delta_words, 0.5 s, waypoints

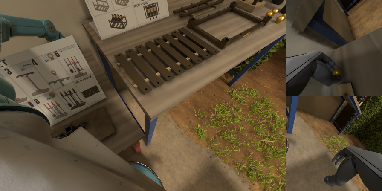R 320 680 -346, -1 100 -1, 55 1 84, 50, tips 15 14 125, 21 80 125, 4 79 125. L -432 500 592, -25 97 -9, -38 -18 -91, 20, tips 16 -30 125, 21 -66 125, 4 -65 126. Base. Head 33 59. Camera 1150, 0 85 52, 100 0 0

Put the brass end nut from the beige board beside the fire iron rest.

R right 0 open 1t500500500i500500500m500500500 L up 53 tipaway 0 close 15t500488496i500508498m500506498 B500500500
